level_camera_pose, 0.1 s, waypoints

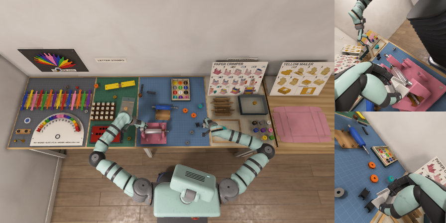R 282 1275 398, 0 100 0, -16 0 99, 18, tips 13 23 104, 20 54 105, 6 54 105. L -175 1270 374, 0 100 -1, -100 0 2, 18, tips 13 -22 104, 20 -53 105, 5 -53 105. Base. Camera 1420, 0 93 37, 100 0 0
R570819349500600500484500599018t500500500i500500500m500500500 L456818344500600499400500502018t500500500i500500500m500500500 B500500500

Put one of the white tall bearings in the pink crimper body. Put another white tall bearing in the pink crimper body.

R554816348500600500455500589004t500520493i498490497m499490496 L456818344500600499400500502004t502480493i499509497m500510496
